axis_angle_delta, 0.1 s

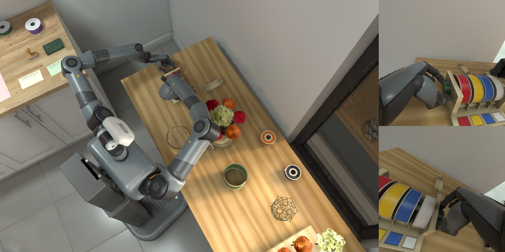R 515 118 54, 3 11 -99, 90 -43 -1, 14, tips 16 25 124, 25 65 124, 6 45 64, -14 43 56. L 559 305 49, 1 -73 -68, -99 9 -12, 11, tips 18 -28 123, 25 -67 125, 6 -45 63, -14 -42 57. Base. Camera 42 -502 1558, 22 30 -93, 73 -68 -4

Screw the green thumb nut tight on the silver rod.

right position: 0.0 0.0 0.0; rotation: 0.28 0.96 0.01 1.2; gripper: 0.0; thumb: 0.5 2.6 -0.8; index: -0.2 -2.2 -0.9; middle: 0.0 0.0 0.0; ring: 0.0 0.0 0.0
left position: -0.1 0.0 0.0; rotation: -0.22 -0.97 -0.07 4.8; gripper: 0.0; thumb: 0.2 -2.5 -0.8; index: -0.2 2.7 -1.1; middle: 0.0 0.0 0.0; ring: 0.0 0.0 0.0
base: 0.0 0.0 0.0
